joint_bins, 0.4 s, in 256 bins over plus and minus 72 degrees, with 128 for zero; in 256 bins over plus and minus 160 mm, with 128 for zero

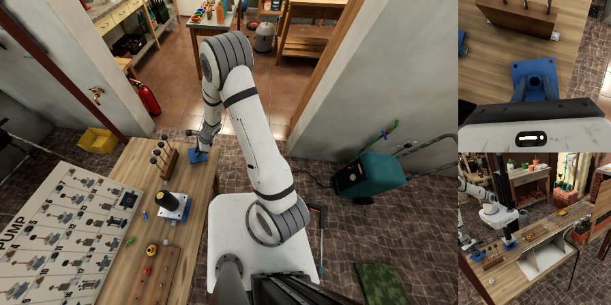R joints -27 43 120 75 27 37, 441 299 63, -7 45 -89, 99 16 0, 32. Torso joints 532. Base. Camera -8 147 788, 52 -3 -85, -5 -100 0

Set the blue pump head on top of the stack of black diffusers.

128 127 128 126 128 130 0 128 128 128 128
